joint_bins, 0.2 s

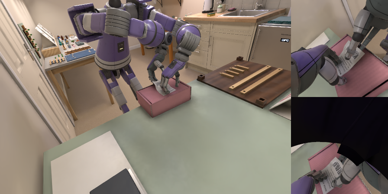R joints 119 2 -116 100 86 -100 -94, 434 -46 896, 69 -32 -65, -71 -51 -49, 52, tips 11 2 124, 19 73 128, 4 64 127, -13 56 122. L joints 93 16 -71 71 93 -75 -61, 515 -36 876, 2 5 -100, 30 95 6, 47, tips 15 -16 124, 21 -77 125, 4 -78 125, -12 -78 121. Torso joints 426. Base. Camera 949 -505 1261, -68 48 -56, 64 75 -14

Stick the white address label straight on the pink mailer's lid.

128 127 128 130 128 127 131 138 128 128 128 128 129 128 128 128 128 128 128 128 128 128 128 128 128 128 128 130 128 128 128 128 128 128 128 128 128 128 128 128 128 128 128 128
